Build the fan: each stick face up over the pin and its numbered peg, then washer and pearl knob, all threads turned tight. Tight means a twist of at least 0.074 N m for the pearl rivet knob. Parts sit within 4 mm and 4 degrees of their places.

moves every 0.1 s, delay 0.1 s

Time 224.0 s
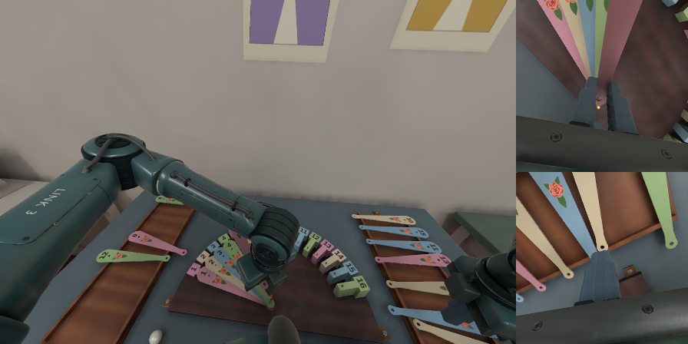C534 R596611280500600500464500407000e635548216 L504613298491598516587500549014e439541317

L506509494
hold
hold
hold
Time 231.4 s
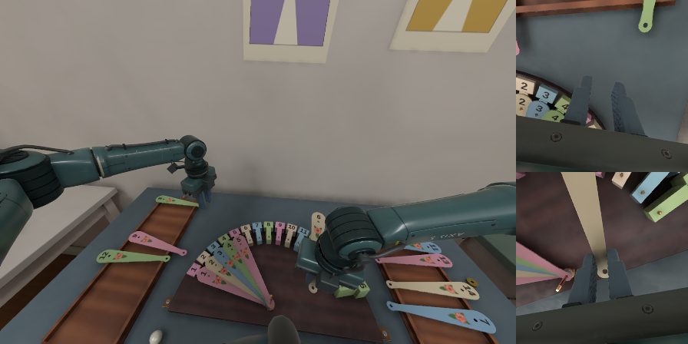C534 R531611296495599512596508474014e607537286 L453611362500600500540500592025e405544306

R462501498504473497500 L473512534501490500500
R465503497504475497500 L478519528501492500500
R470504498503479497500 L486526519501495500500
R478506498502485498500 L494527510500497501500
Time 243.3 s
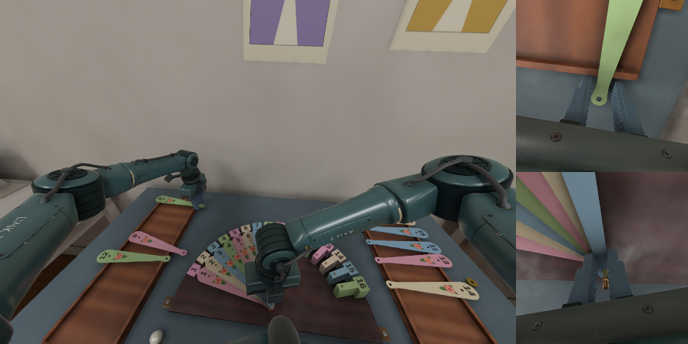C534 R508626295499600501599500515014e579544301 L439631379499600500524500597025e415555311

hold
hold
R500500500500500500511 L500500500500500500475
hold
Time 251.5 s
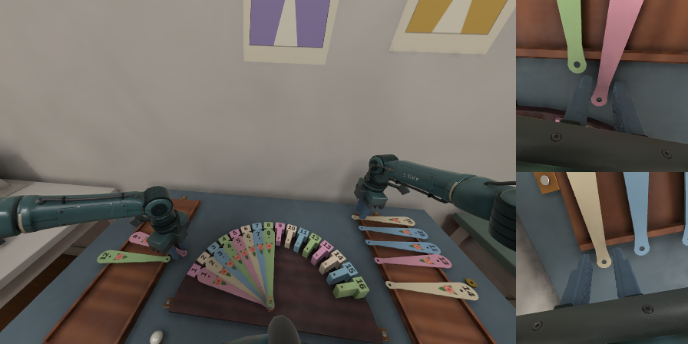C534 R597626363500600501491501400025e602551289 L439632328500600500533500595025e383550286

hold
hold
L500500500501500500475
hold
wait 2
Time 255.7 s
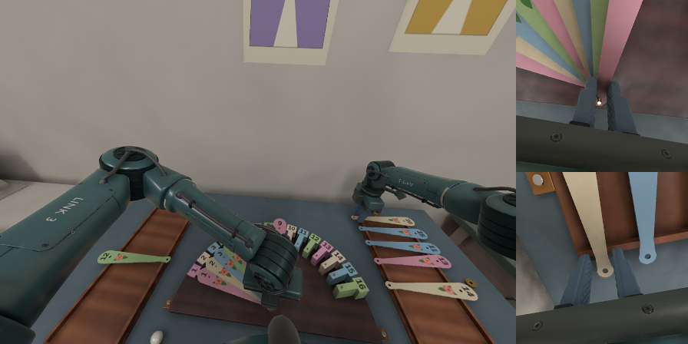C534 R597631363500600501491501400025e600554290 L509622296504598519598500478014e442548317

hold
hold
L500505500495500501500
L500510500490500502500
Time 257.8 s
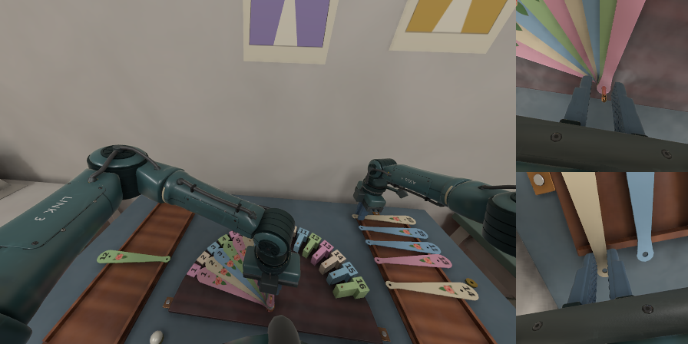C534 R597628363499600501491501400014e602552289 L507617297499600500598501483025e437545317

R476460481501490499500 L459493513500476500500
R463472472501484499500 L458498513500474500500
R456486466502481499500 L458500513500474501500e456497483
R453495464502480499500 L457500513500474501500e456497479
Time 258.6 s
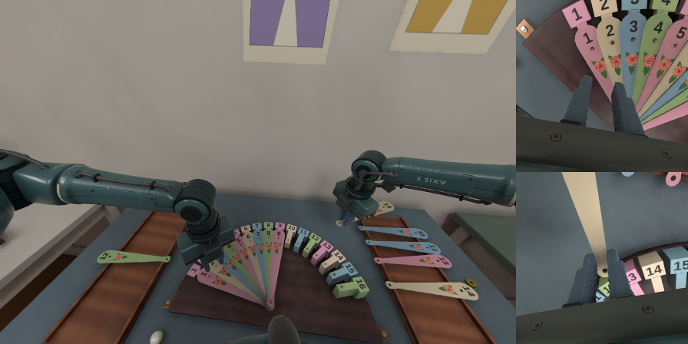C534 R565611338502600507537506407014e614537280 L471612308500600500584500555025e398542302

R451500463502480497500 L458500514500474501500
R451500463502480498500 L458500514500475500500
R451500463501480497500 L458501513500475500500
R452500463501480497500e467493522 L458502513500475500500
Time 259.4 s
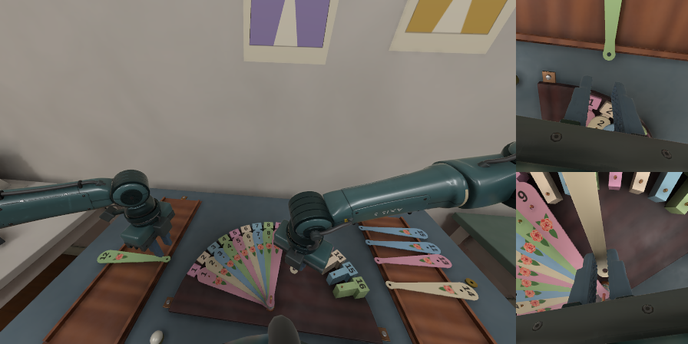C534 R523611304505599514585503447014e591533295 L434615320500600500520500598025e376545275

R473508480500489498500 L489526504500493501500
R485511488500494499500 L497519502
R494510495 L500512500
L501505500
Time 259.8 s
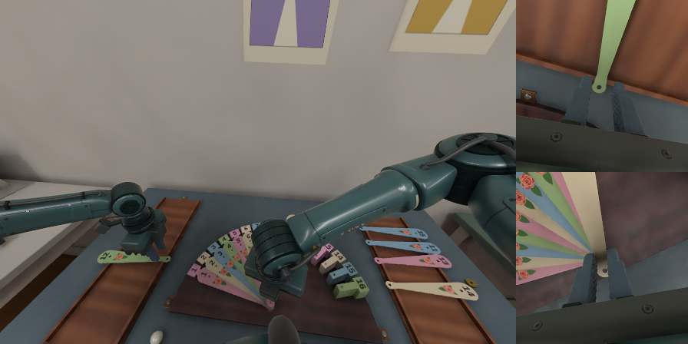C534 R511615295507598516593500463014e577535300 L427625322500600500507500600025e375547274

hold
hold
R500501500
R500503500
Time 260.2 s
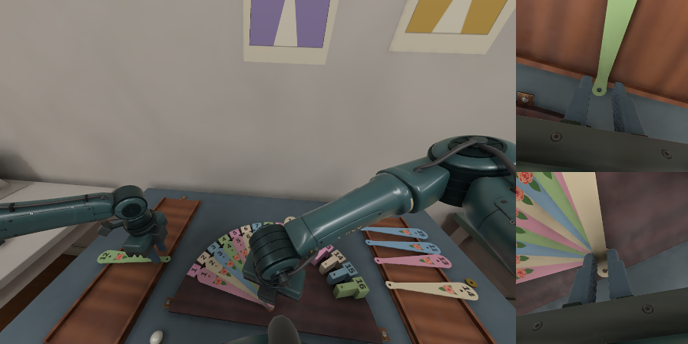C534 R510616295506598516593500463014e576536301 L427627322500600500507500600025e375547274

R500506500
R500508500
R499509500
R499508499
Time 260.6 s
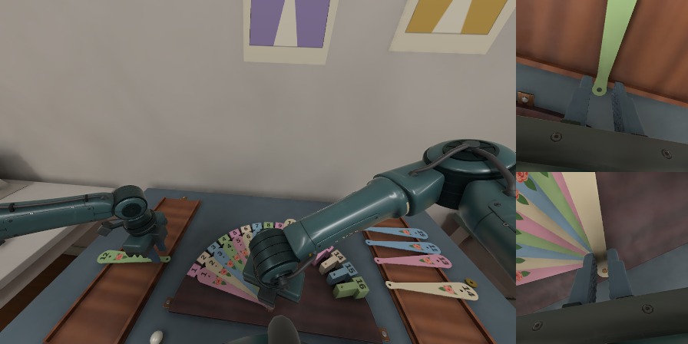C534 R510619295506598516593500463014e576538301 L427627322500600500507500600025e375547274

R500505499
hold
hold
hold
R500505500495500502500
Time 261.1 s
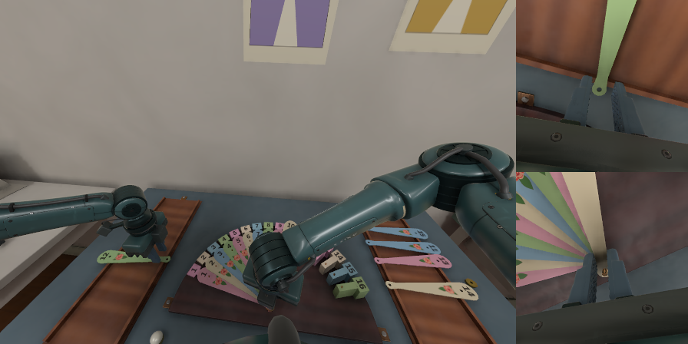C534 R510621295506598516593500463014e575539301 L427627322500600500507500600025e375547274

R500510500490500504500
R500510500490500504500
R500509501492500503500
R500506501494500502500
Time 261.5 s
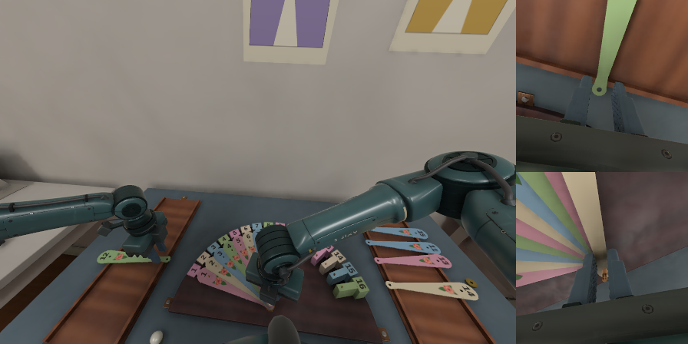C534 R510624295502600505593500463014e579543300 L427627322500600500507500600025e375547274

R500504500496500502500
hold
hold
R500500501500500500511
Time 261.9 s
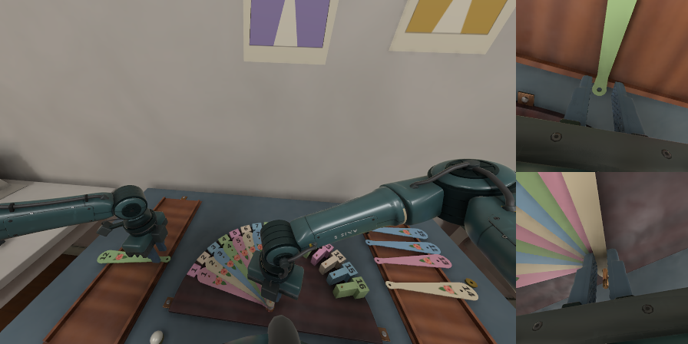C534 R510626295499600499593501463014e581545300 L427627322500600500507500600025e375547274

hold
hold
hold
R500498500
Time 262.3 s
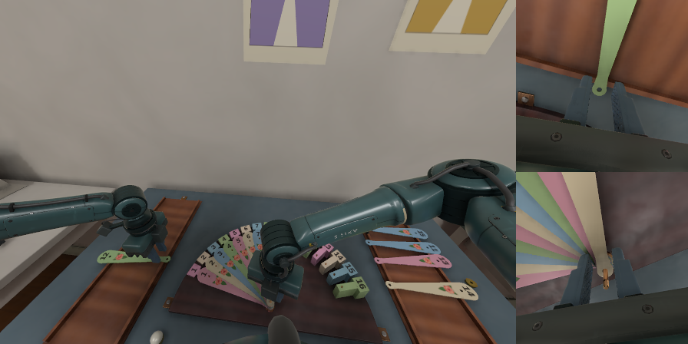C534 R510626295499600499593501463025e581545300 L427627322500600500507500600025e375547274

R500488500
R503477501500501500500
R517470507500507500500
R533470515500514499500
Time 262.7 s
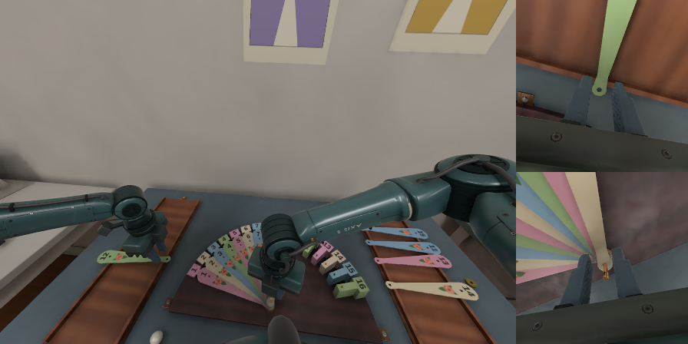C534 R510621295499600499593501463025e583542299 L427627322500600500507500600025e375547274

R547480522500520500500 L500500500500499500500
R555492525500524500500e549493472
R559499526499525500500e543495470
R559500527500525499500e539498469
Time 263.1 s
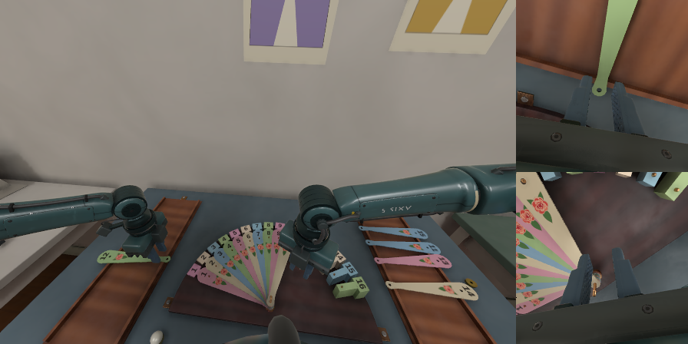C534 R529612304499600499578501438025e601536290 L427627322500600500506500600025e375547274

R559500527500525499500
R559501527500525499500
R559501527500525499500
R559500527500525499500
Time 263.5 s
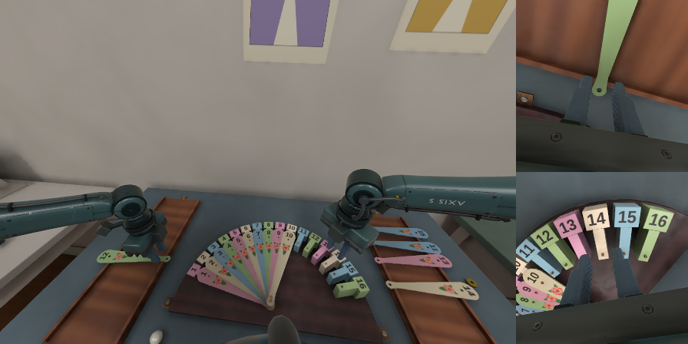C534 R555611316499600499549500413025e617536276 L427626322500600500506500600025e375547274

R559500527500525500500e514500481
R558503526501525500500
R555512525501524499500
R549523522500521499500
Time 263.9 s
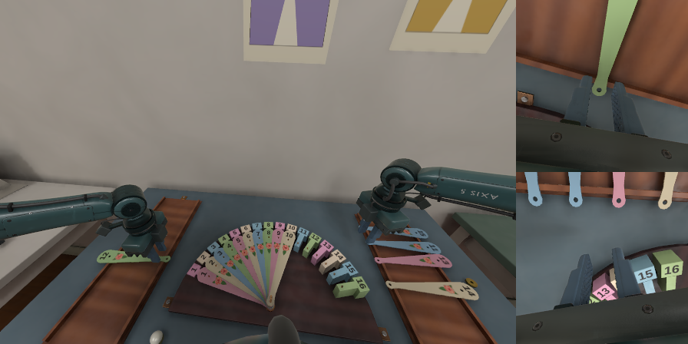C534 R582612328498600500512500401025e623538267 L427626322500600500506500600025e375547274

R531534515500513499500
R513539507500506499500
R503533502
R499522500
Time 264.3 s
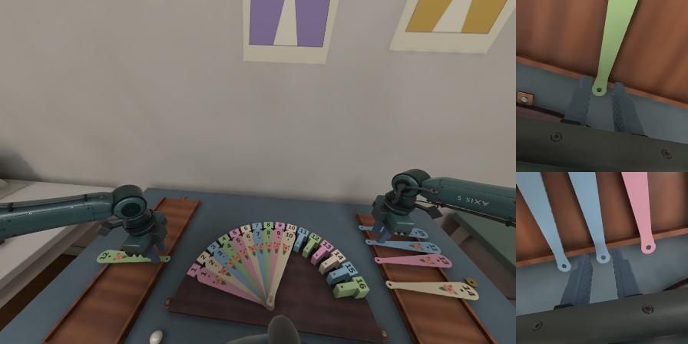C534 R596625335499600500489500401025e623544269 L427626322500600500506500600025e375547274

R498511500501499500500
hold
R500501500
hold
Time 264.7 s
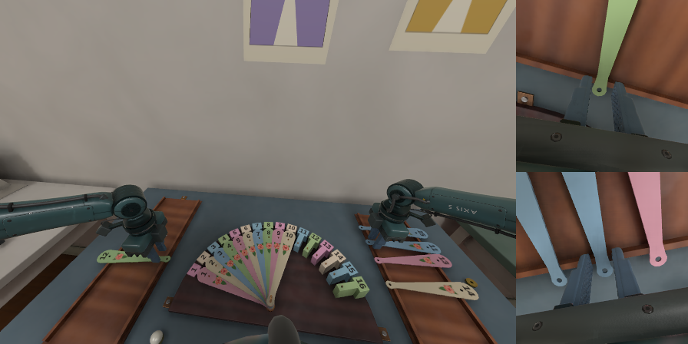C534 R596631335499600501490501401025e622547270 L427626322500600500506500600025e375547274

R500501500500500500475
hold
hold
hold
hold
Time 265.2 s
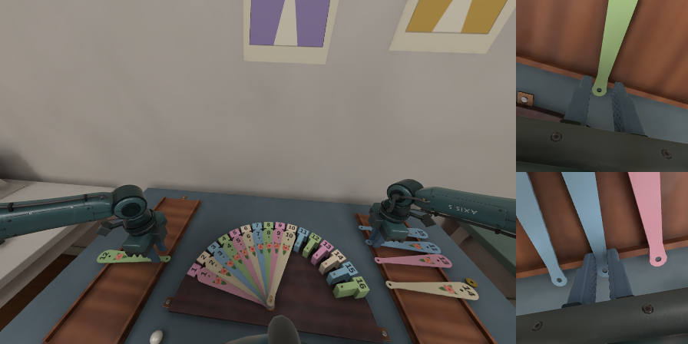C534 R596631335499600501490501401014e622547270 L427626322500600500506500600025e375547274

hold
R500500500
R500491500
R498479499
R490465496501497500500e504481493
R480458491501492499500e504479493
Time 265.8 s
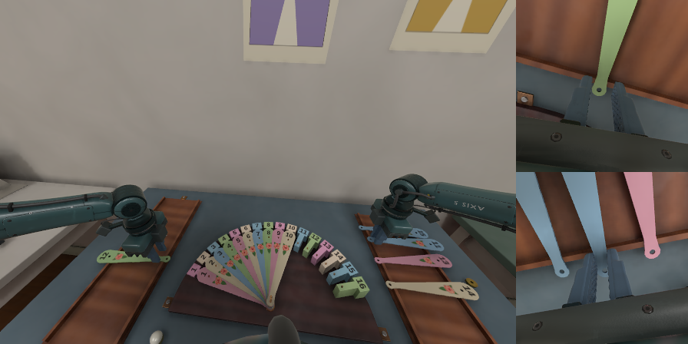C534 R596624335499600501490501400014e623545269 L427626322500600500506500600025e375547274

R465465484501487498500e501484497
R453479479502483498500 L500500500
R448491476502480498500
R446497476502479498500
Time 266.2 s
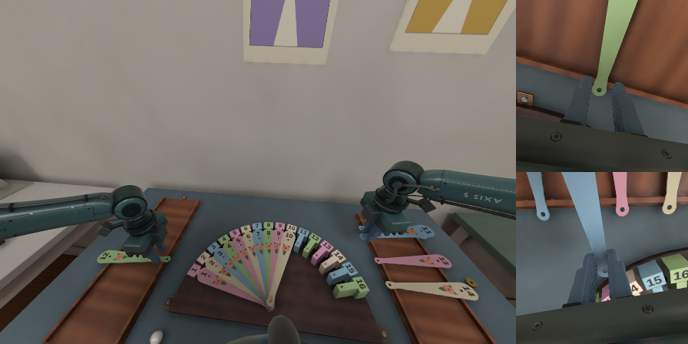C534 R579612327502600504512504401014e624538267 L427627322500600500506500600025e375547274

R445499475502480498500
R445500475501480497500e481494524
R446500475501480497500e475493528
R446500475502480497500e470494530
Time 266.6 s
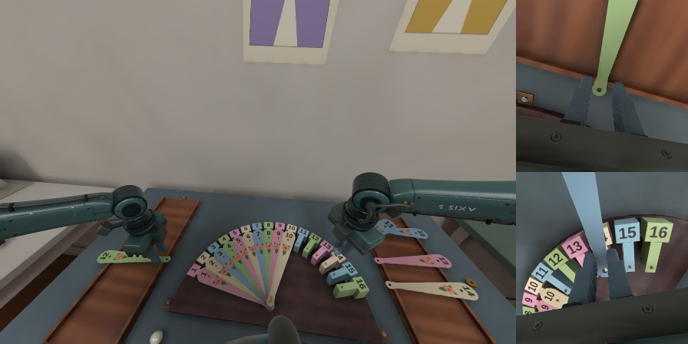C534 R555611316504600508543505410014e617536275 L427627322500600500506500600025e375547274

R445500474502480497500e464496532
R445500474501480496500e457496533
R446501475501480496500e449498532
R448501476501480496500
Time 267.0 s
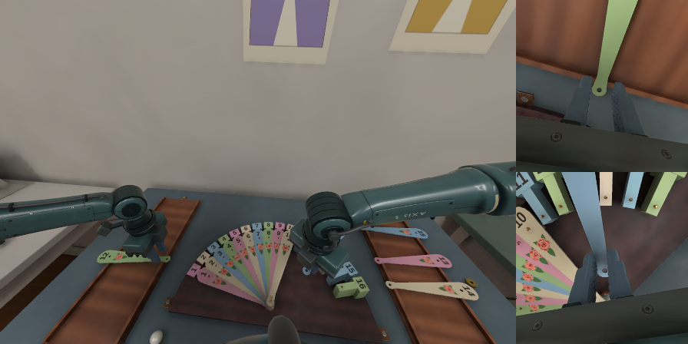C534 R530611304508599512569503428014e601533290 L427627322500600500506500600025e375547274

R455503479500483497500
R463506483500487498500
R476509489500492499500
R489511495500496499500
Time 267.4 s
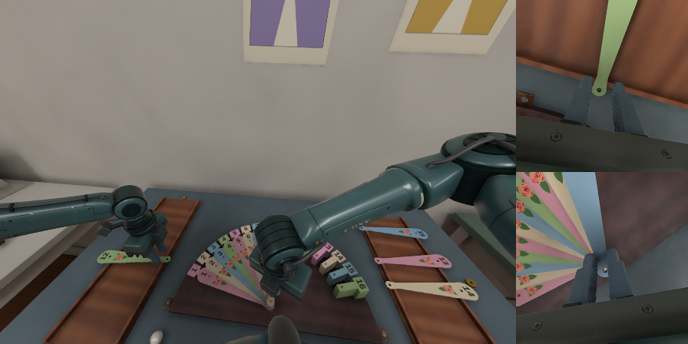C534 R512614295509599514584500446014e579535300 L427627322500600500506500600025e375547274

R497507499
R499502500
hold
hold
R500501500 L500505500
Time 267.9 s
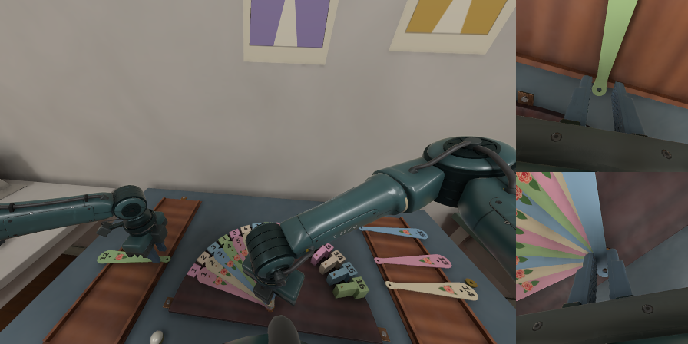C534 R510616294509598515585500448014e575537301 L427627322500600500506500600025e375547274

R500503500 L500509500
R500506500 L500509500
R500508500 L500508500
R500508500 L500507500
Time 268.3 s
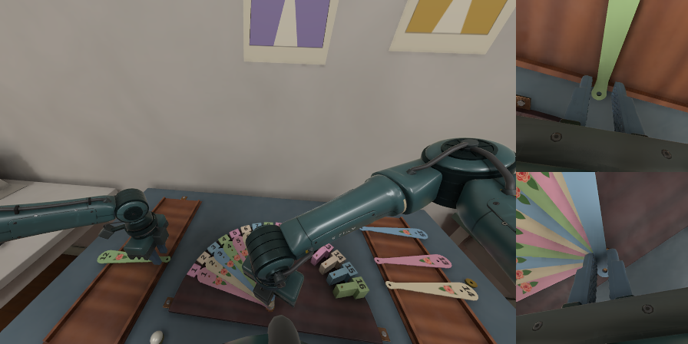C534 R510618294509598514585499448014e575538301 L427630322500600500506500600025e376548275

R500508499 L500506500
L500504500
hold
hold
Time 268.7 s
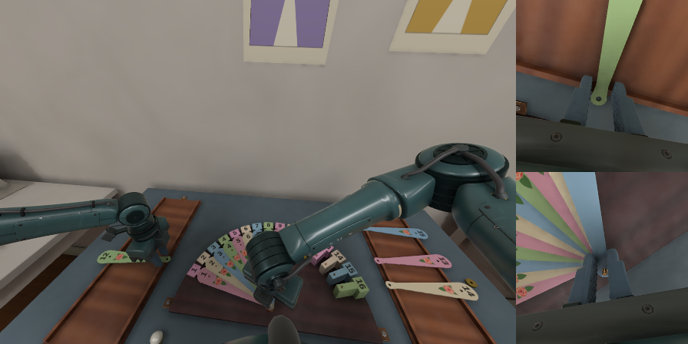C534 R510621294510598515585500448014e574539301 L427632322500600500506500600025e376548276

R499505500496500503500
R500509500491500506500
R500509500490500506500
R500508500492500505500
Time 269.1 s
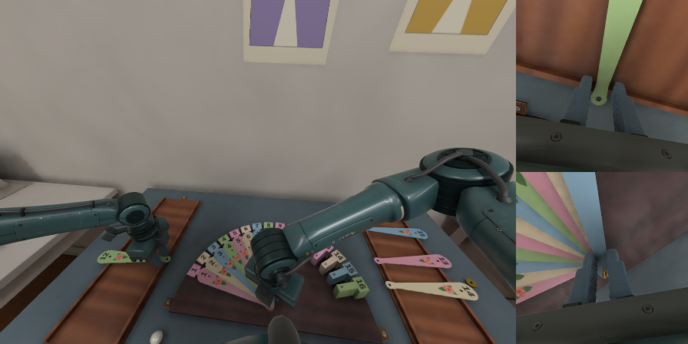C534 R510623294505600508585500448014e578542301 L427632322500600500506500600025e376548276

R500506500495500503500
R500503501497500502500
R500501501
hold
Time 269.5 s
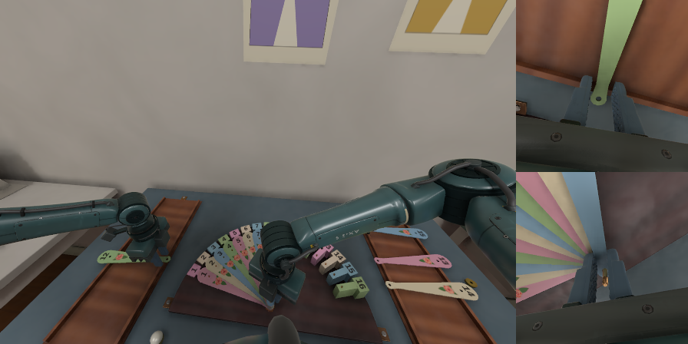C534 R510625294499600499585500448014e582545300 L427632322500600500506500600025e376548276

hold
R500500500500500500511 L500501500500500500475
hold
hold
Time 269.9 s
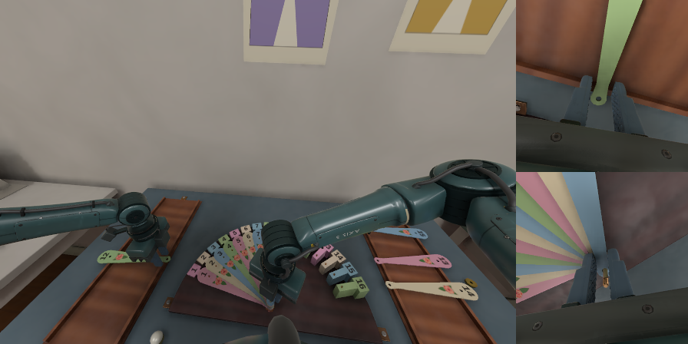C534 R510625295499600499585500448020e582545300 L427632322500600500506500600023e376548276

hold
hold
hold
R500497500
R500491500
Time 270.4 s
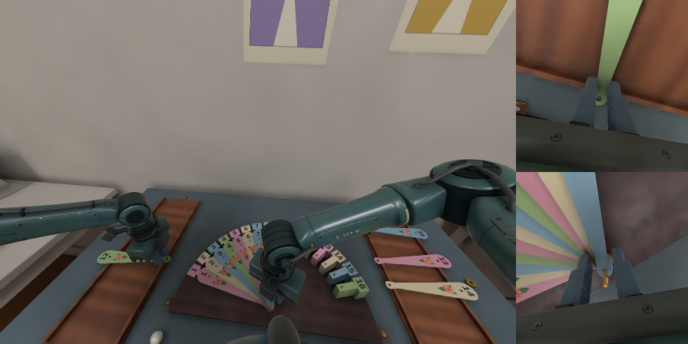C534 R510625295499600499585500448025e582545300 L427632322500600500506500600014e376548276

R502482500 L500495500
R505474502500501500500 L500485499
R515474505500505500500 L505472498501505500500
R530481508500510500500 L514460495501512499500
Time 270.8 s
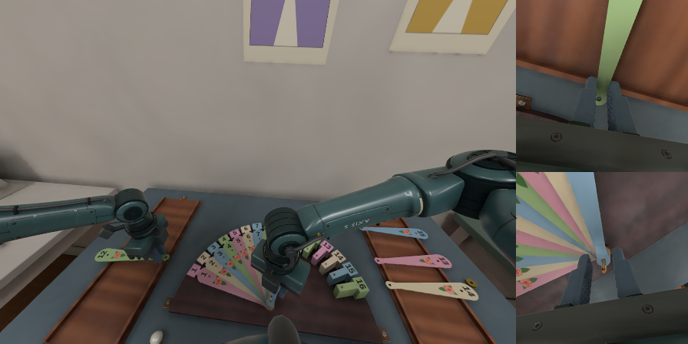C534 R512616295499600499584501446025e584541299 L428627322500600500507500600014e376548275

R540489511500514500500e537489481 L524462492501518499500
R543495513499515500500 L531474490501524500500
R543498513499515500500 L535486489502527500500e510494518
R544500513500515499500 L536494489502528499500e512494520
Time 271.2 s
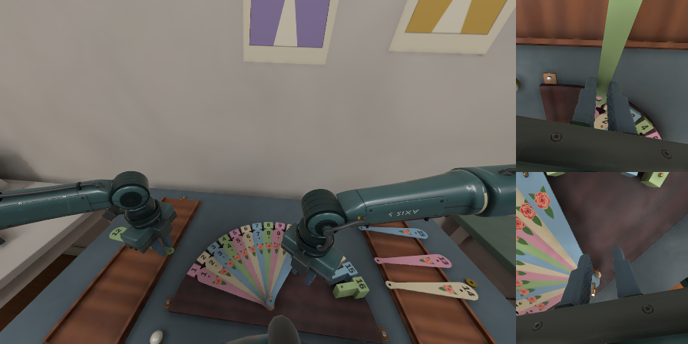C534 R529612300499600499571500430025e600536291 L439613318501600503538497593014e376545276

R544500513501515499500 L536498489502528499500e515496523
R543500513500515500500 L536500488502527499500
R544500513500515500500 L536500489503527499500
R544501513500515499500 L536500489503528500500
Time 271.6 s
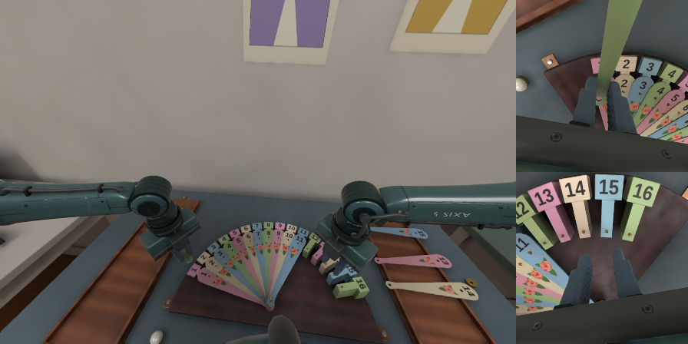C534 R549611306498600500553501415025e615536278 L455612313504600505573494568014e382543286

R543501512500515499500 L536500488503528500500
R543500512500515500500 L536500489503527500500
R544500513500515500500e515500476 L535500489503527500500e528496525
R544500513500515499500e512499479 L535500489503527500500
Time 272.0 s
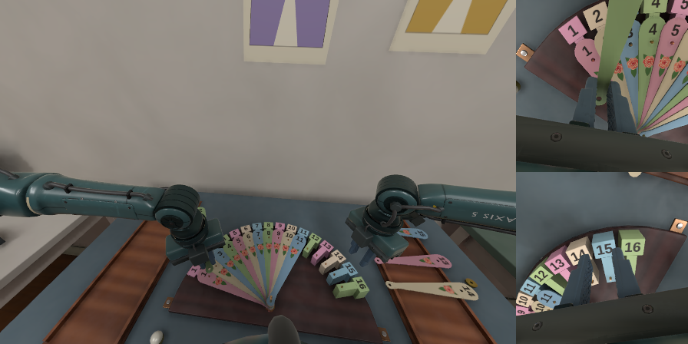C534 R568612312498600500532500405025e624538266 L471612308506600508595492531014e393543297

R542502512500515499500e510503482 L536500489504527501500
R542506512500514500500e507504486 L536500488504527501500
R539512511500513500500 L536500488504527501500
R531518509500511500500 L536500489504528501500
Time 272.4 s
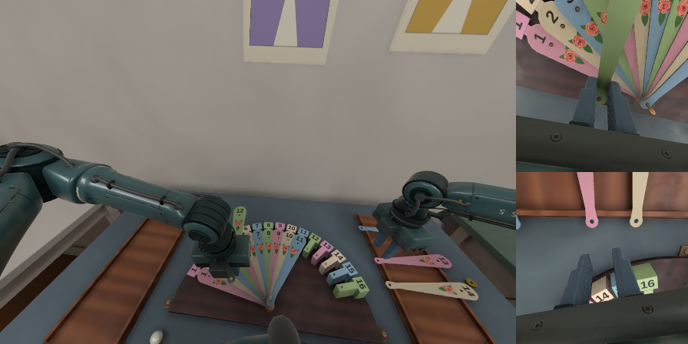C534 R587613318498600500510500400025e629539258 L487612303508599510599493489014e408541308

R521522506500507499500 L535501489504527501500
R511523504501504499500 L535502489504526501500
R504519502 L533502490504525501500
R501514500 L528504491504521501500
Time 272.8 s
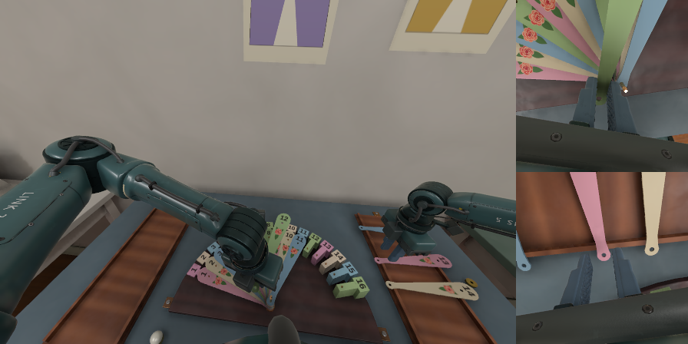C534 R595623320499600501500501400025e629542257 L503613298511599512586497449014e426542315

R500508500 L520506493503515501500e525499504
L512509496502509501500
L506508499501505500500
hold
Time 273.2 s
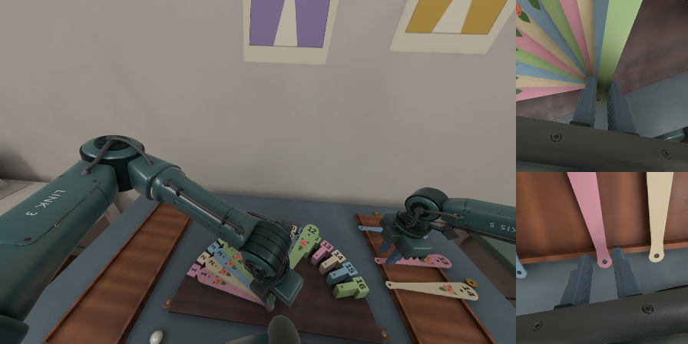C534 R595626320499600501500501400025e629543257 L511616295512598514574501433014e438542317

R500500500
hold
L500500500
R500503500 L500501500
R500507500 L500502500
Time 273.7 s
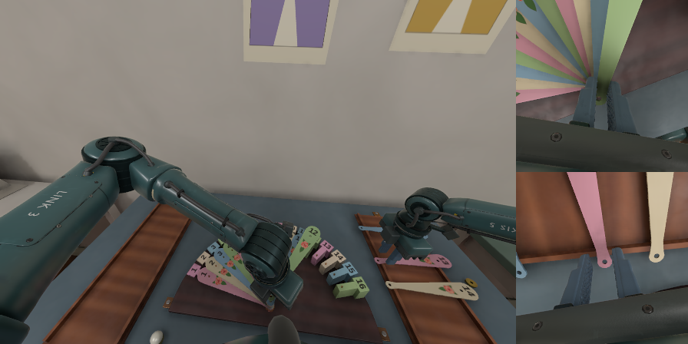C534 R595626320499600501500501400025e629543257 L511617295513598514573500432014e438543317

R500509500 L500504500
R500508500 L500506500
R499507500 L500508500
R500507500 L500509499
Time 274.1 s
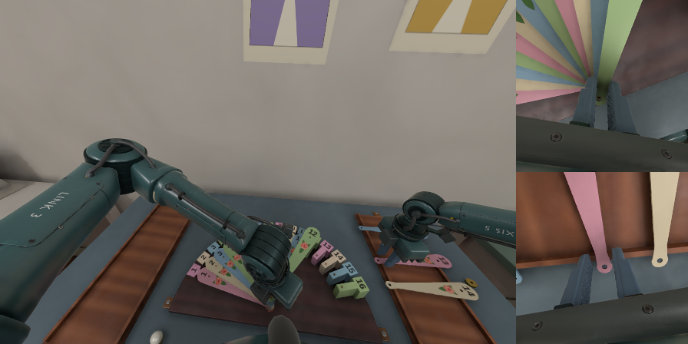C534 R595629320499600501500501400025e629545258 L511618295513598514573500432014e438544317

R500505500 L499507499
hold
hold
hold
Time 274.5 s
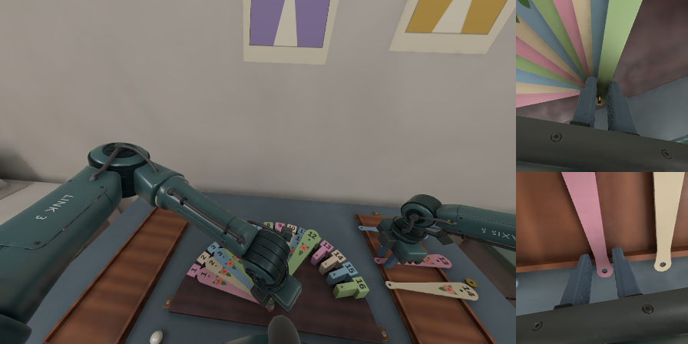C534 R595631320499600501500501400025e629545259 L511621295513598514573500432014e439546317

L500504499496500504500
L500508499492500507500
L500509499492500507500
L499507500493501506500
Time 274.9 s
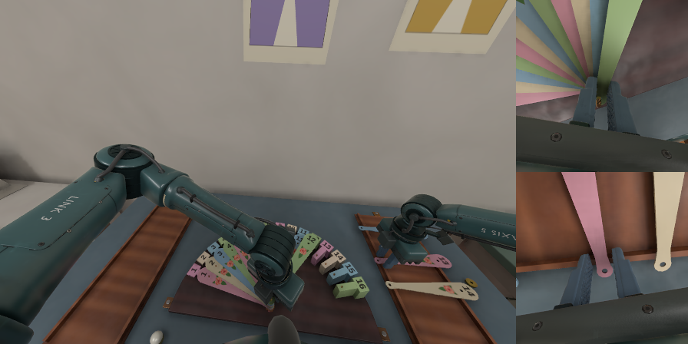C534 R595631320499600501500501400025e629545259 L511623295506600507573500432014e440547317

L499505500495501505500
L500503500497500503500
hold
hold
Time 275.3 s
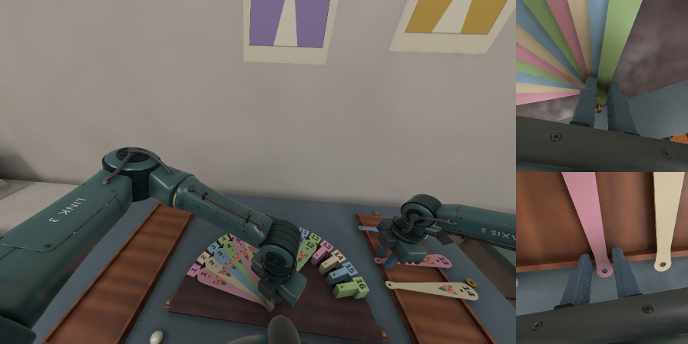C534 R595631320499600501500501400025e629545259 L511625295500600500573500432014e443548317

L500500500
hold
R499501500500500500475 L500500500500500500524
hold
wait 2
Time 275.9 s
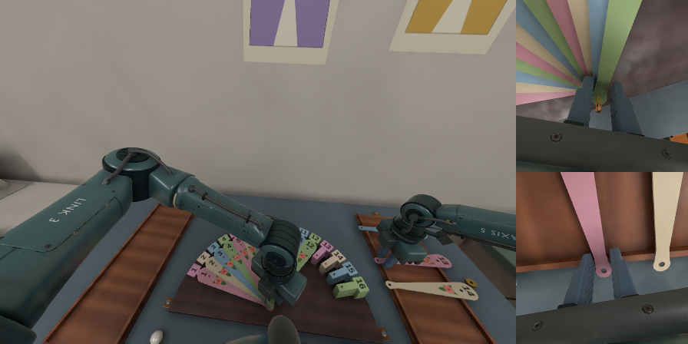C534 R595631320499600501500501400015e629545259 L511625295500600501573500432025e443548317

hold
hold
L500499500
L500490500
R501500500 L498480501500498500500
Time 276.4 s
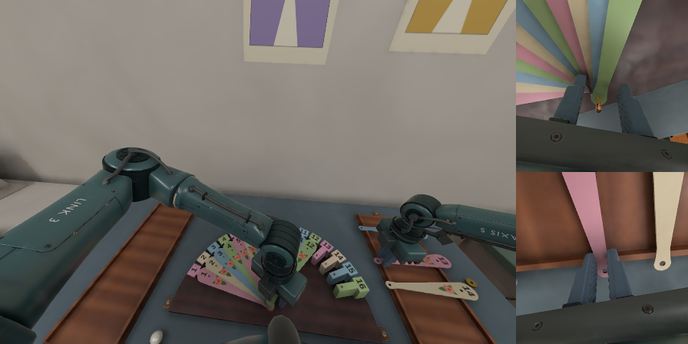C534 R595631320499600501500501400014e629545259 L511625295500600501573500432038e443548317

R501491500e500500500 L488474504500492500500e485481499
R499480500 L477472507500485500500
R492468498500498500500e502486494 L468479510500479500500
R485461495500496499500 L462489512500475500500
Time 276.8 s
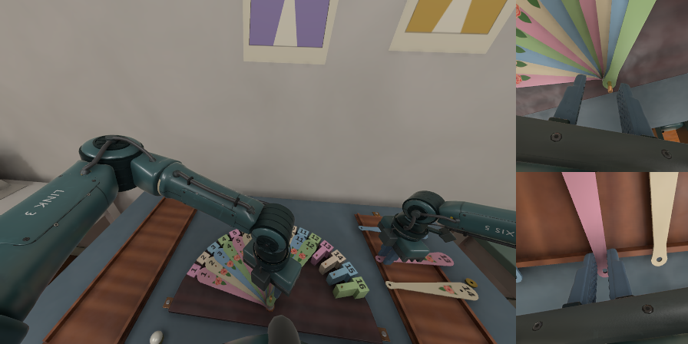C534 R595627320499600501500501400014e629544258 L506614297500600501581500441038e436541317

R474467492501494498500 L460495513500473500500
R463477489501492498500 L459497513500473500500
R457487487501490498500 L459499513499474501500e456497482
R454495487501490498500 L460499513499474501500e459496480
